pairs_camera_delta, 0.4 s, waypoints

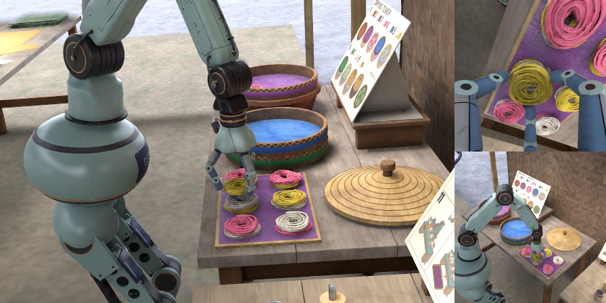R 26 74 1441, 8 92 38, 100 -7 -5, 73, tips 0 -45 146, 38 21 147, -38 23 146. Base. Camera 690, -8 -92 -38

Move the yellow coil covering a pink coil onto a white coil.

position x=+3 y=+19 z=+6 rotation rx=+0.2 ry=+0.1 rz=-0.3 grip=-15 thumb thumb_x=+0 thumb_y=+11 thumb_z=-2 index index_x=-13 index_y=-7 index_z=-3 middle middle_x=+13 middle_y=-10 middle_z=-3 | base forward=+0 left=+0 turn_left=+0.0
